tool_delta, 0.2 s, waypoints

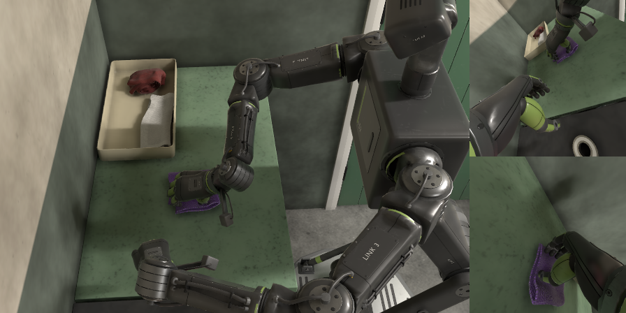R -116 1074 825, -8 92 38, -100 -8 -2, 40, tips 13 19 124, 21 74 125, 4 74 125, -12 75 122, -28 77 109. L -153 1001 574, -1 100 8, 27 8 -96, 66, tips 15 -6 124, 21 -87 126, 4 -87 125, -13 -87 122, -27 -88 110. Base. Camera 1959, 0 74 68, 100 0 0

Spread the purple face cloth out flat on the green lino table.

R502499508500500500499t504501500i500501500m500500500r500501500 L499499500500500500499t500501500l499498499 B500500500
